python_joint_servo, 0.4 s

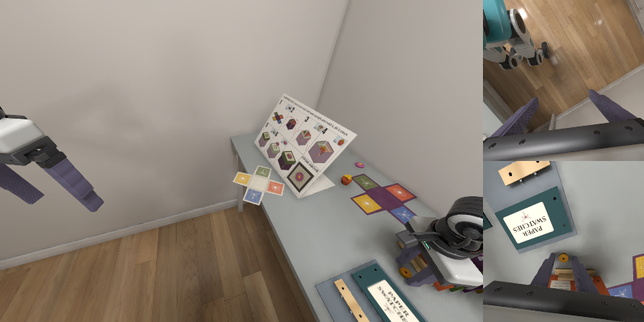R joints 93 80 -114 119 -108 79 -44, 346 -421 803, -1 -18 -98, 100 -5 0, 42. L joints 18 112 1 124 118 -93 32, 298 387 1048, 0 0 -100, 0 100 0, 128. Torso joints 338. Base. Camera 154 11 1315, 75 10 -65, 13 -99 0
right.servo_j([1.629, 1.400, -1.998, 2.080, -1.880, 1.371, -0.775])
right.gripper.move(0.042)
left.servo_j([0.309, 1.956, 0.012, 2.163, 2.064, -1.632, 0.551])
left.gripper.move(0.128)
torso.move(0.338)
base.move(0.000, 0.000, 0.000)

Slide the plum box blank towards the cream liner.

right.servo_j([1.685, 1.435, -1.935, 2.116, -1.820, 1.472, -0.804])
